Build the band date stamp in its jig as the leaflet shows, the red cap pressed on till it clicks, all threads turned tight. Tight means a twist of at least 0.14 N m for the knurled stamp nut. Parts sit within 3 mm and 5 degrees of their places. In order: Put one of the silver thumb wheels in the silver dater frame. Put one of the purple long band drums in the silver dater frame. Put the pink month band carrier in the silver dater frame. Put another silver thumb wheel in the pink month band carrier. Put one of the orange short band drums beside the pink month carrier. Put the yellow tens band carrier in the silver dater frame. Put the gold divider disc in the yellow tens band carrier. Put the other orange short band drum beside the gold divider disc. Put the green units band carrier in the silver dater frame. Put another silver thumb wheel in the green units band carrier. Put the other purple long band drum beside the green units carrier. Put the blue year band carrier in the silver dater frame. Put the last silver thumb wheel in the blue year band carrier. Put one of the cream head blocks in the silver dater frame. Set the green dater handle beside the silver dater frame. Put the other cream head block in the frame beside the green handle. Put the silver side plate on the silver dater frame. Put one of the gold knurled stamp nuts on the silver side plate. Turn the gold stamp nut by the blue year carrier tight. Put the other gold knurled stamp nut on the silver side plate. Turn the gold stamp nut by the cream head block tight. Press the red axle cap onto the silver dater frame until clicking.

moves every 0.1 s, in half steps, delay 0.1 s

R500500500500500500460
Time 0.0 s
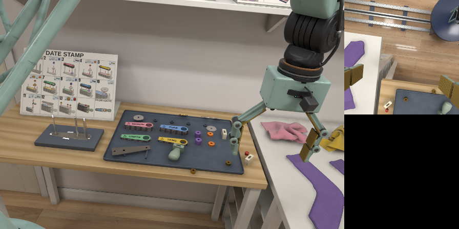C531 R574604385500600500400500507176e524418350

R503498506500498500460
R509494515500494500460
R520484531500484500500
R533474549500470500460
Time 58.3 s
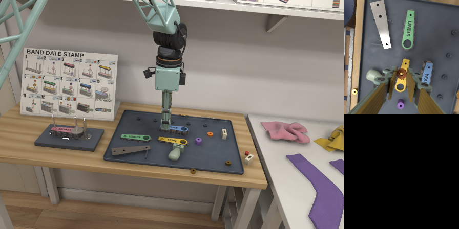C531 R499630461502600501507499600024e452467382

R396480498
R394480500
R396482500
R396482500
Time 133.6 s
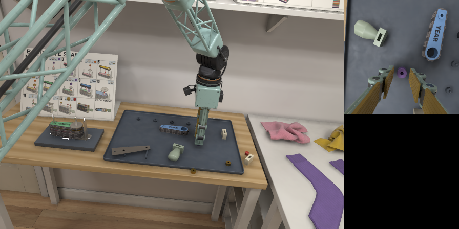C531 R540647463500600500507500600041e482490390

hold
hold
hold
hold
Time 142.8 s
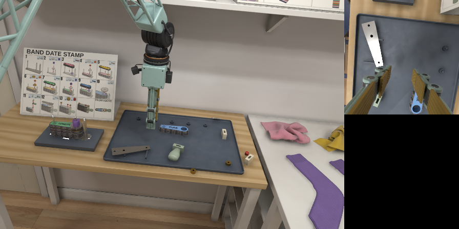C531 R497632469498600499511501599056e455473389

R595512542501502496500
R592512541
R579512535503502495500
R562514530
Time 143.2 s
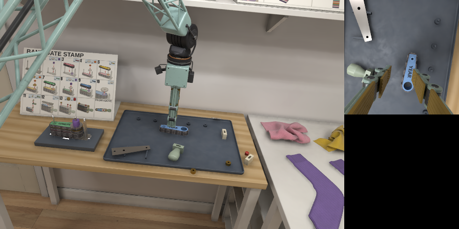C531 R514634476498600499512501599056e464481394

R544512521
R529512513
R516510507
R505506505
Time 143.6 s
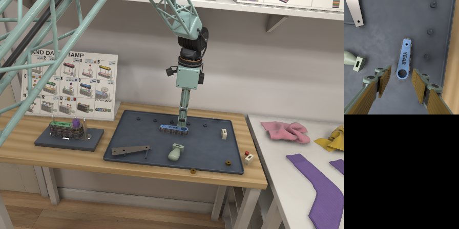C531 R523637480499600500512500599056e470488397

R502504502
R500502500
hold
hold
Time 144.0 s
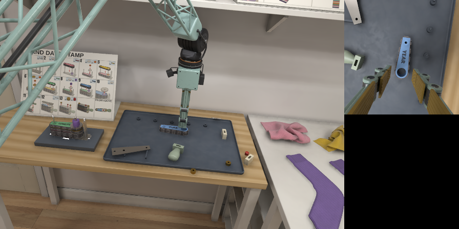C531 R523637481500600500512500599056e470488397

R498506500
R500514500
R500528502
R500536502
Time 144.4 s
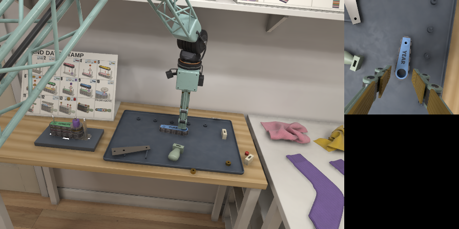C531 R523639481500600500512500599056e470489398

R498540502
R500534500
R500522500
R500514500
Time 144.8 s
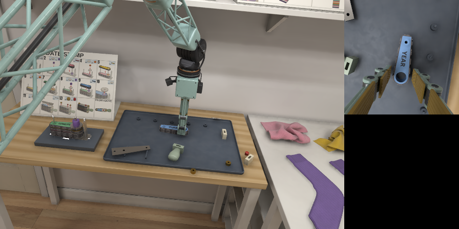C531 R523648481500600500512500599056e472493401

hold
hold
hold
R500500500500500500475
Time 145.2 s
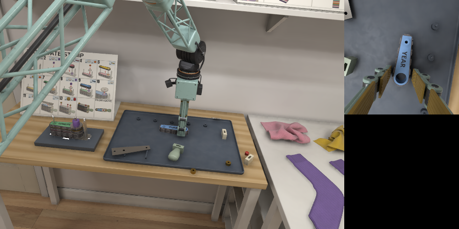C531 R523648481500600500512500599056e472494401

hold
hold
hold
hold
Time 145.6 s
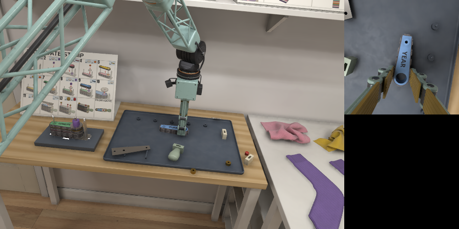C531 R523648481500600500512500599042e472494401

hold
R500498500
R498490498
R491480495
R474470488
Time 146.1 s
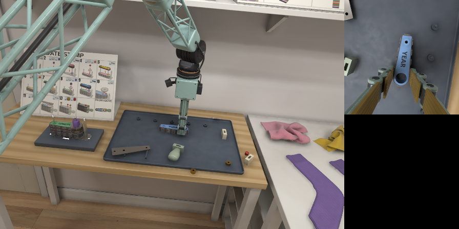C531 R523647481500600500512500599041e472493400

R452464480
R432456471
R421452467498498500500
R415450464
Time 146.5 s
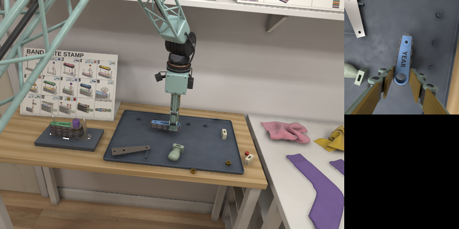C531 R511639476501600502512498599041e465484395

R412450463
R412452463
R413454465497498505500
R409458469
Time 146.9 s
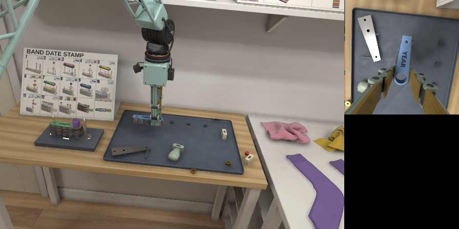C531 R490627467502600502511498599041e448467384

R407462470495498505500
R404466474
R403468478496498503500
R401472481
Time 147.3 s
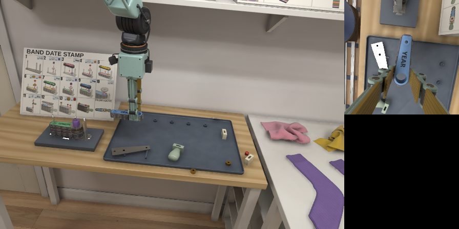C531 R469620461502600501510499599041e435458377

R398478483497498505500
R397484492
R396490496499498504500
R392494501499496504500
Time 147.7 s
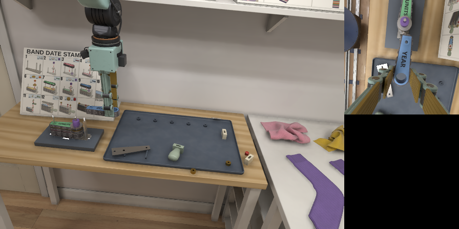C531 R447616459502600500509499600041e423454372

R393500503
R399504505
R407504504
R423506503
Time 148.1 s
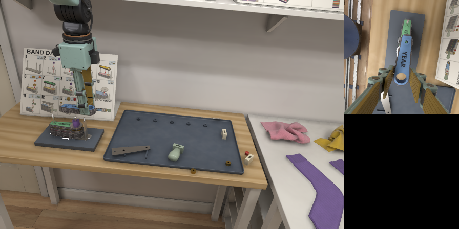C531 R426616459502600500508500600041e413452372

R442508504
R462508505
R478508504
R490506502
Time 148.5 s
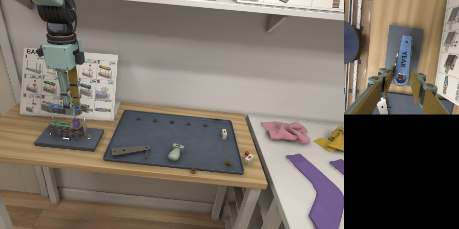C531 R417618459501600500508500600041e409453373

R494506501
hold
hold
hold
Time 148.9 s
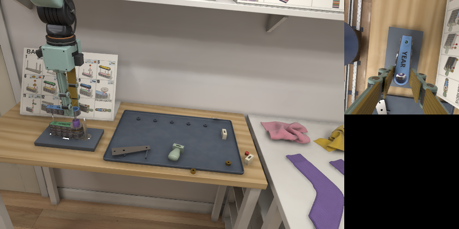C531 R416619460500600500508500600041e409453374

hold
R500504500
R502510500
R502512500
R500510500
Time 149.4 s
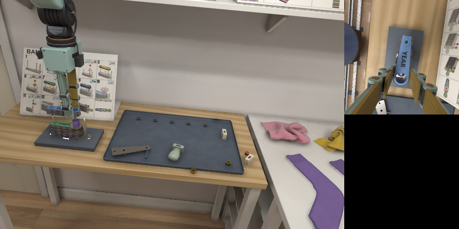C531 R416621460500600500508500600041e409454375

R500506500
R500506500
R500506500
R500508500
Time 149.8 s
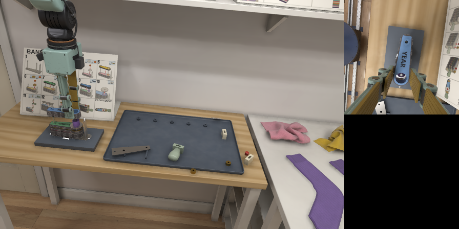C531 R416622460500600500508500600041e409454376

R500508500
hold
hold
hold
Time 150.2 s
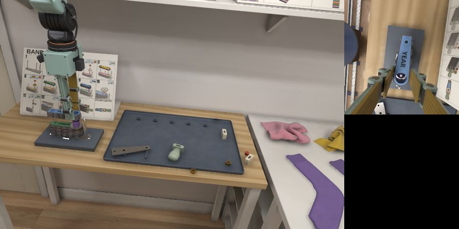C531 R416623460500600500508500600041e409455377

R500500500
R500502498
R500506498
R500508500
R500510502
